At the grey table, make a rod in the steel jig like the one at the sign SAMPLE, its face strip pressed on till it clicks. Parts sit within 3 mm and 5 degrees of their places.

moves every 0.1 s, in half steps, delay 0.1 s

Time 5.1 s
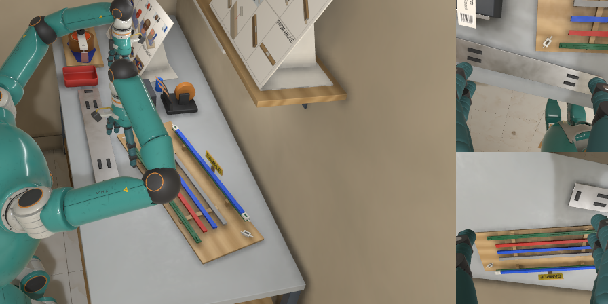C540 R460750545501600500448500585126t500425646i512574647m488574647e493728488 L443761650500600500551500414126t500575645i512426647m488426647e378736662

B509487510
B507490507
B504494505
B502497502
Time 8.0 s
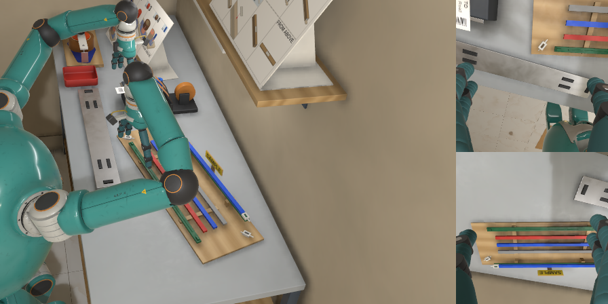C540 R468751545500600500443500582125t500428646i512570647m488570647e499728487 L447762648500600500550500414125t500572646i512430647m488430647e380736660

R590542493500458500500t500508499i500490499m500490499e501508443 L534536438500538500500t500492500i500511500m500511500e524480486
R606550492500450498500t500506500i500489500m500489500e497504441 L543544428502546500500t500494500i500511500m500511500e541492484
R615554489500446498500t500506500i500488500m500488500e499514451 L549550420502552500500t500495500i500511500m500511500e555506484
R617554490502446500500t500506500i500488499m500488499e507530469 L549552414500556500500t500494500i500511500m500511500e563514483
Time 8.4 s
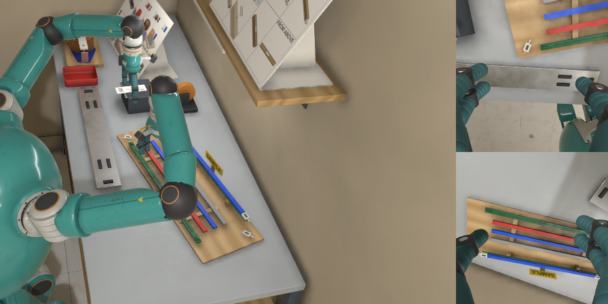C540 R486760543500600500421500562097t500441645i512555646m488555646e499730476 L454769636500600501525501403097t500559646i512445647m488445647e386733657

R619558490502446500500t500507500i500488494m500488494 L550554412500556500500t500493499i500511495m500511495e566518480
R619558490500444498500t500508500i500487489m500487489 L552554413502556500500t500492499i500511491m500511491e573520473
R617558490500444498500t500509500i500487486m500487486 L552554413502556500500t500492500i500513485m500513485e574522467
R617556491500444498500t500509496i500489490m500489490 L552554411500558498500t500491496i500511488m500511488e570524464
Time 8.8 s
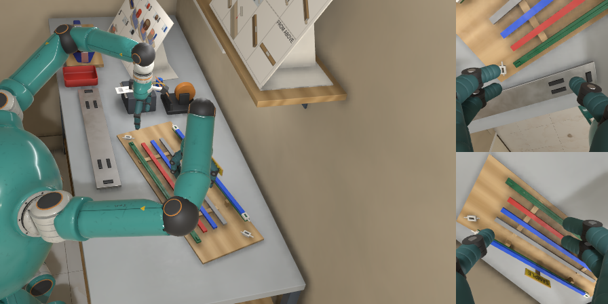C540 R514773541499600501402499521069t500450646i512536639m488536639e502739472 L466782614500600503478503402071t500550645i512462640m488462640e405737650

R617558491500444498500t500509492i500490495m500490495 L550554412500556498500t500491493i500511493m500511493e571526458
R614556493502446498500t500509488i500498498m500498498 L549552414500556498500t500491489i500510497m500510497e570526452
R606556492500450500500t500512487i500495499m500495499 L549554416500556498500t500488487i500512499m500512499
R594550492500454500500t500510491 L547552420500552498500t500490491i500505500m500505500
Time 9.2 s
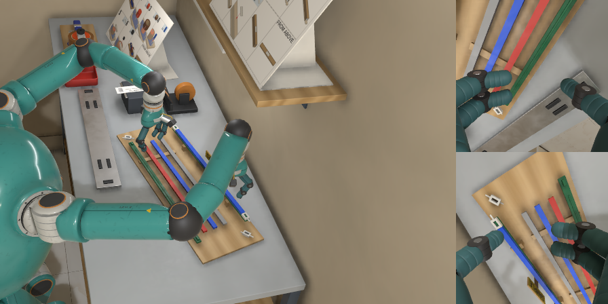C540 R537783539499600501401499485048t500461638i512527631m488527631e504744475 L476792598502600503444504417048t500539639i512474631m488474631e416741642

R573542497502464498500t500508496 L541544429500544498500t500492495i500505500m500505500
R553538500500474498500t500506499 L533540442500538498500t500494499
R530536501500484498500t500495504i500499500m500499500 L522534459500528498500t500495500
R512534502t500503500 L514532474500518498500t500491500
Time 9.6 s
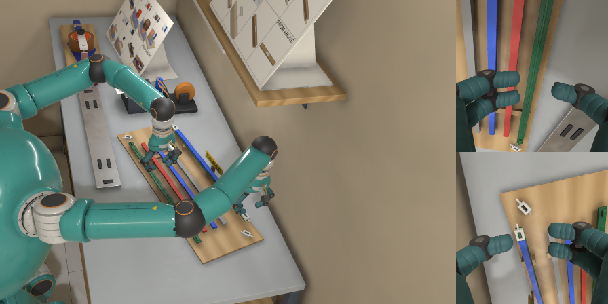C540 R553793537498600501409499459034t500473629i512524631m488524631e506750483 L485802582503600503419504442030t500528629i512481631m488481631e428748632

R502528500t500503499 L508532487t500494500
R500520500 L503530494500502500500t500495500
L500524500t500500499i500502499m500502499
R500502502 L500516500t500499500i500501500m500501500
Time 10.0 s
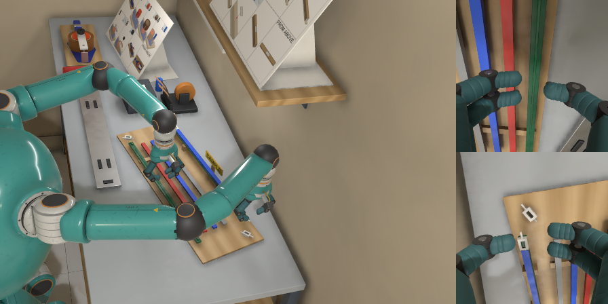C540 R555799537499600501410500456031t500475629i512523631m488523631e506753483 L487810578504600503414505449021t500520630i512482630m488482630e431752629

Lt500499499i500502499m500502499
Lt500499500i500499500m500499500
hold
Li500499501m500499501
hold
L500504500
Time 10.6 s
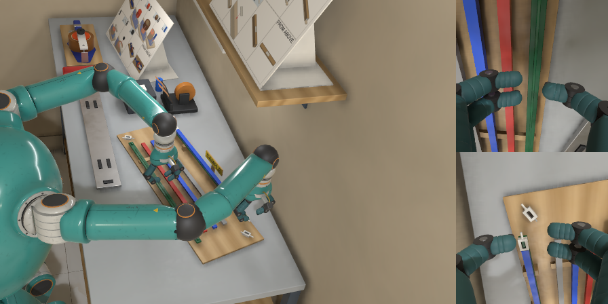C540 R555799538499600501410500456031t500475629i512523631m488523631e506753483 L487811578504600503414505448020t500519629i512482630m488482630e431753629

L498512500
L498522500500502498500
L498530500
L500534500
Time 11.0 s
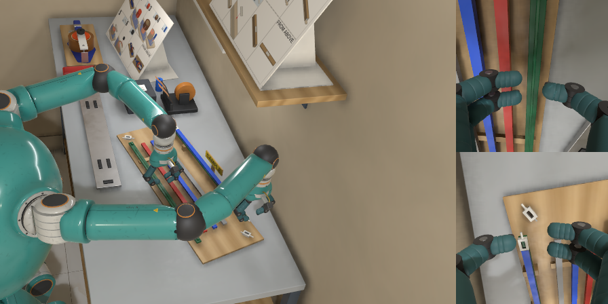C540 R555799538499600501410500456031t500475629i512523631m488523631e506753483 L487814578504600503414505449020t500519629i512482631m488482631e431754629

L500532498
L500524500
L500516500
L500508500
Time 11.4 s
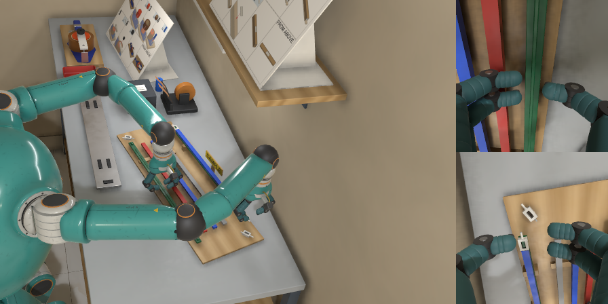C540 R555799538499600501410500456031t500475629i512523631m488523631e506753483 L486820578505600503414506449020t500519629i512482631m488482631e431758629

hold
hold
hold
Lt500496500i500504500m500504500
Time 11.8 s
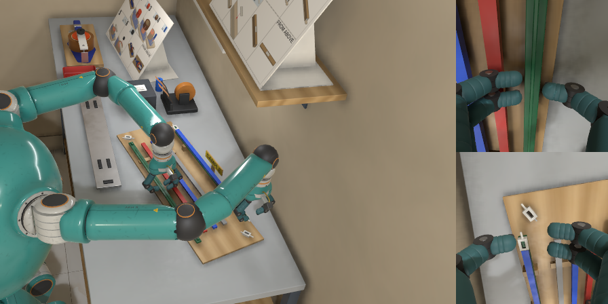C540 R555799538499600501410500456031t500475629i512523631m488523631e506753483 L486821578505600503414506449020t500519629i512482631m488482631e431758630

Lt500495500i500505500m500505500
Lt500495500i500505500m500505500
Lt500496500i500505500m500505500
Lt500501500i500501500m500501500
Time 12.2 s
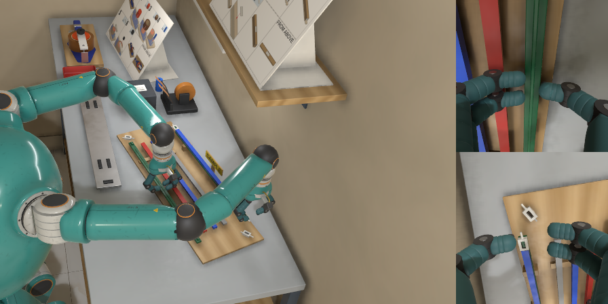C540 R555799538499600501410500456031t500475629i512523631m488523631e506753483 L487821578505600503414506449012t500515629i512486631m488486631e431758630

Lt500499499i500502499m500502499
L500502500t500498498i500502498m500502498
L500494500t500497499i500503499m500503499
L500486502t500497499
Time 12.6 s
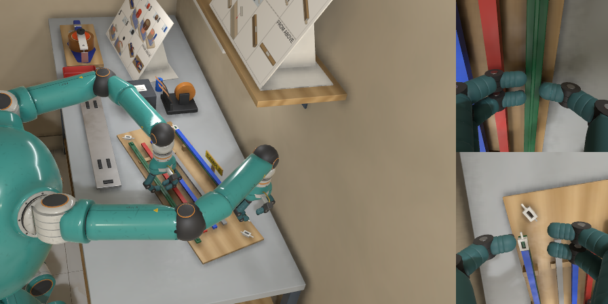C540 R555799538499600501410500456031t500475629i512523631m488523631e506753483 L487821578505600503414506449012t500515629i512487630m488487630e431758629

L497476504
L491472509t500496498i500503499m500503499
L477480521500502500500i500504498m500504498
L462490537500504500500t500495497e465486543
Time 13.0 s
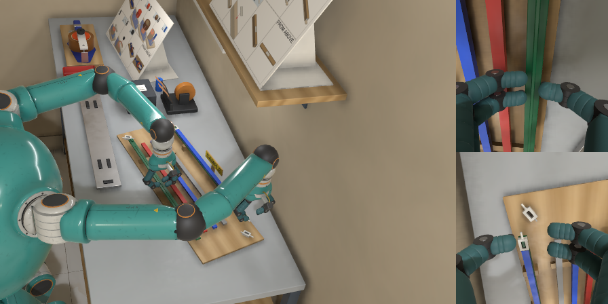C540 R555799538499600501410500456031t500475629i512523631m488523631e506753483 L485816580505600503414506449011t500515629i512487631m488487631e429755632

L445496556498506502500e448492561
L431500570498508502500t500493497i500505498m500505498e430494574
L419502581500508502500
L414498584500508500500
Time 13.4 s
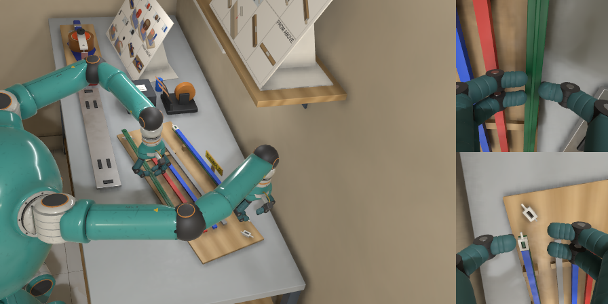C540 R555799538499600501410500456031t500475629i512523631m488523631e506753483 L475815590505600502412505453010t500515630i512487631m488487631e419754643

L414498584500508500500t500493496i500506497m500506497
L414500584500510502500
L414502586500510502500e385488549
L414500586500508502500
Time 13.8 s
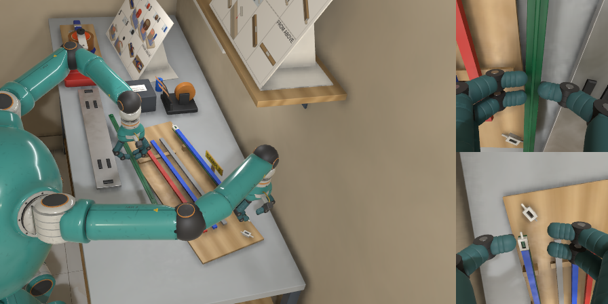C540 R555799538499600501410500456031t500475629i512523631m488523631e506753483 L456815609506600502409506459010t500515630i512487631m488487631e397753658

L414500586500508502500
L414500584500510502500
L419500579502510500500
L424500573502508500500
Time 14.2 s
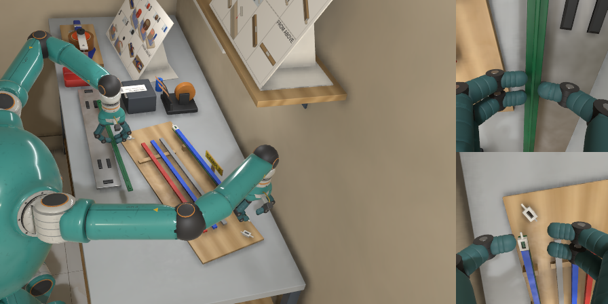C540 R555799538499600501410500456031t500475629i512523631m488523631e506753483 L438815628505600501406506465010t500515630i512487631m488487631e370750665

L438500561500506500500
L455500546500504502500
L474506526500502502500
L488510512
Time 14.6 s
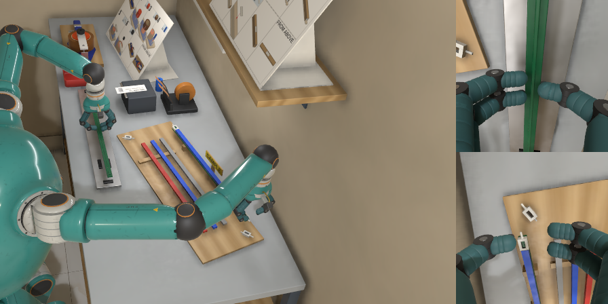C540 R555799538499600501410500456031t500475629i512523631m488523631e506753483 L424815641506600502405506470010t500515630i512487631m488487631e350747664

L497506506
L500502502
hold
hold
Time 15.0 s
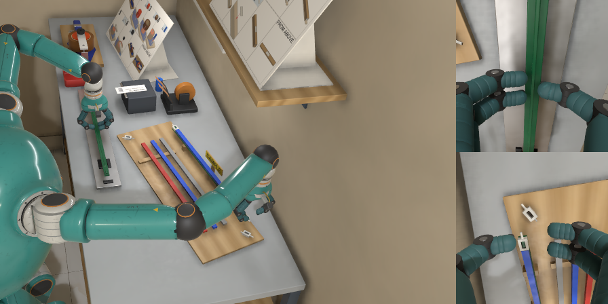C540 R555799538499600501410500456031t500475629i512523631m488523631e506753483 L422817643505600501405505470010t500515630i512487631m488487631e348747663

L501508504
L503514507500502500500
L503516507
L502514502
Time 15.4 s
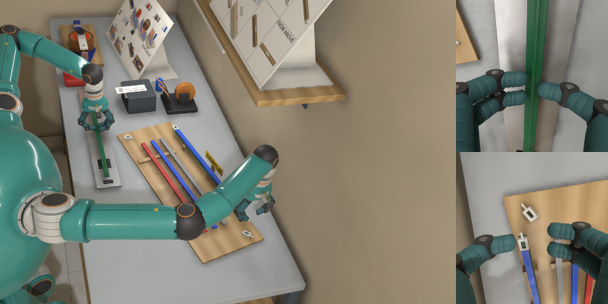C540 R555799538499600501410500456031t500475629i512523631m488523631e506753483 L423819644505600501404505471010t500515630i512487631m488487631e349748664

L500512500
L500510498
L500508498
L501504496
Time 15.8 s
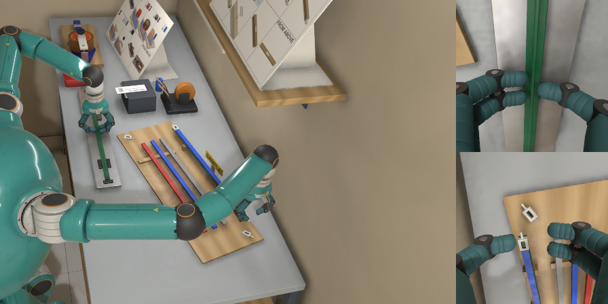C540 R555799538499600501410500456031t500475629i512523631m488523631e506753483 L423821644505600502404505471010t500515630i512487631m488487631e349749664

L500504498
L500504500
hold
L500504500
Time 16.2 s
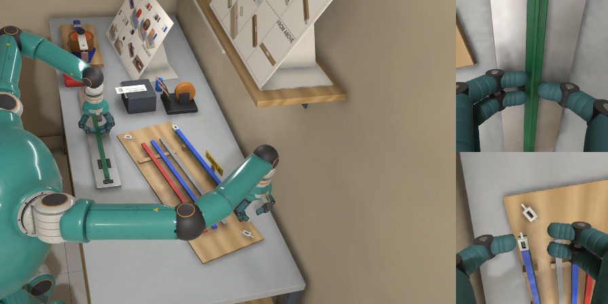C540 R555799538499600501410500456031t500475629i512523631m488523631e506753483 L423822644505600502404505471011t500515630i512487631m488487631e349749664

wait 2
Lt500497498i500503498m500503498
Lt500500501i500501500m500501500
Lt500502500i500498500m500498500
Lt500503500i500497500m500497500
Lt500505500i500495500m500495500
Li500495500m500495500
Lt500502500
hold
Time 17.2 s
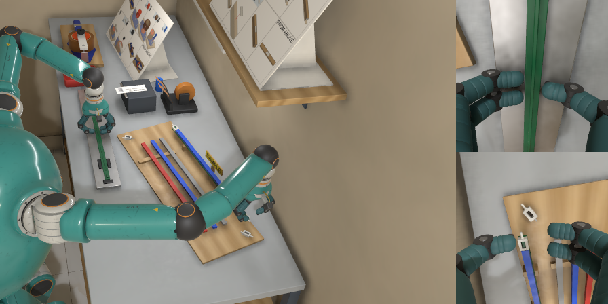C540 R555799538499600501410500456031t500475629i512523631m488523631e506753483 L423822644505600501404505471019t500519630i512483631m488483631e349749664

hold
hold
R500508500 L500496500
R500522502 L500490500
R502538502 L500478500
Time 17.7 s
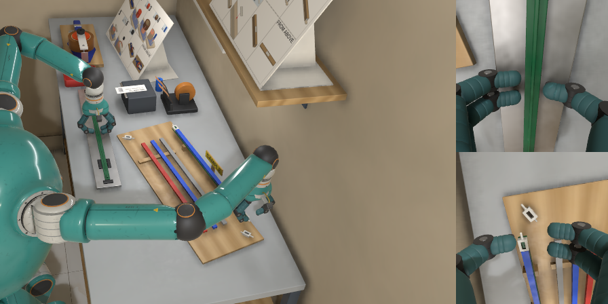C540 R555800538499600501410500456031t500475629i512523631m488523631e506753483 L423821644505600501404505471022t500520630i512481631m488481631e349749664

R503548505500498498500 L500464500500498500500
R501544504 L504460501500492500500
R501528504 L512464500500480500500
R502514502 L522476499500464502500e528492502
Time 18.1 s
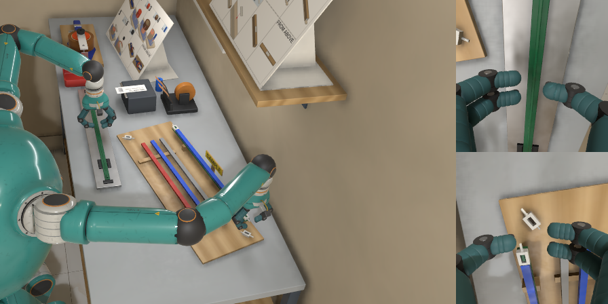C540 R556809539500600501410500456031t500475629i512523631m488523631e507757482 L423814644505600502406505467022t500520630i512481631m488481631e349747663

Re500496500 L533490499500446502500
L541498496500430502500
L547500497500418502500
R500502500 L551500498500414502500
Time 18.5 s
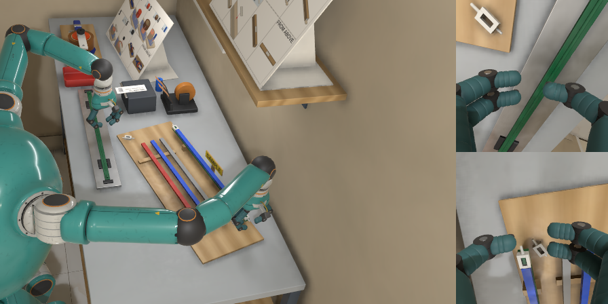C540 R556810539500600501410501456031t500475629i512523631m488523631e507757482 L431812643503600503429504430022t500520630i512481631m488481631e356747664

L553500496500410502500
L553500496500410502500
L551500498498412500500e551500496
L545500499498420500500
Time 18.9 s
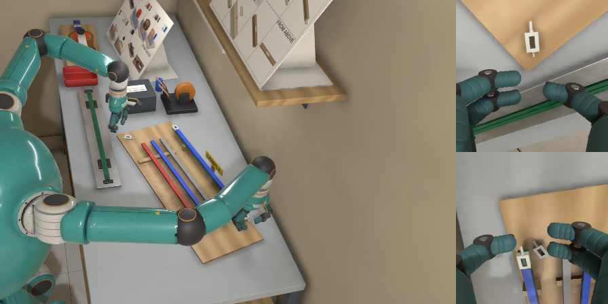C540 R556810539500600501410501456031t500475629i512523631m488523631e507757482 L442812642499600502487502401022t500520630i512481631m488481631e370750665

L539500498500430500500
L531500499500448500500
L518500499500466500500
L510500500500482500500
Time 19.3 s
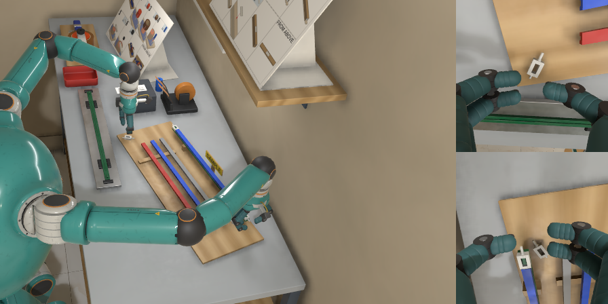C540 R556810539500600501410501456031t500475629i512523631m488523631e507757482 L450812642498600501535501406022t500520630i512481631m488481631e379750663

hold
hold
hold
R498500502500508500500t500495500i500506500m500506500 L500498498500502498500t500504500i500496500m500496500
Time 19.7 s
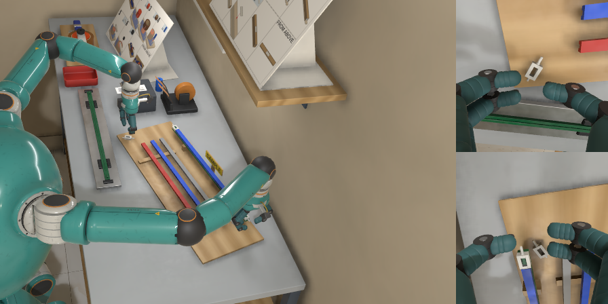C540 R556810539500600501410501456031t500475629i512523631m488523631e507757482 L451812642498600501538501407022t500520630i512481631m488481631e380750663

R495500505500520500500 L500496498501504496500
R492500511500538500500 L500496498500504498500
R488500514500556500500
R485500518500572498500e500494502 L500500500
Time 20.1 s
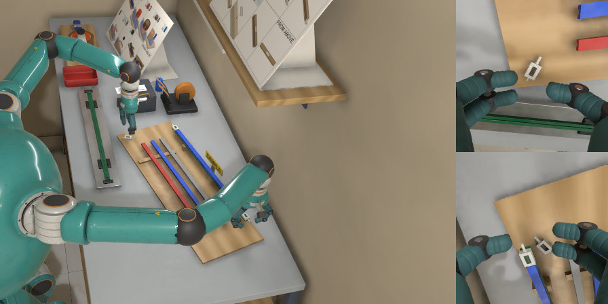C540 R554810541500600501403500475041t500471629i512529631m488529631e507757483 L451811641500600501536501407029t500523630i512478631m488478631e379750663

R483500522500584498500e499492504
R480498525500590500500e498490510
R480498523500590500500e502496514
R485498522500580500500e500496512
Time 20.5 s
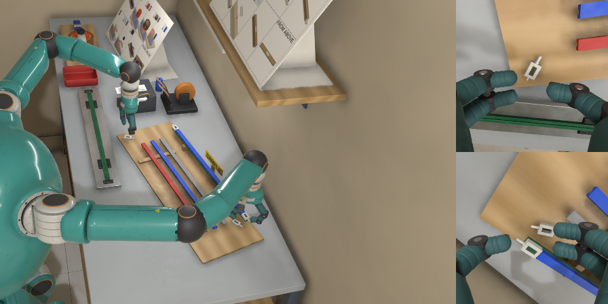C540 R551810545501600501407501537042t500470629i512529631m488529631e507756484 L451811641500600501536501407029t500524630i512477631m488477631e379750663

R487502516500564500500
R490498513500546498500
R493500507500528500500
R497500504500512500500
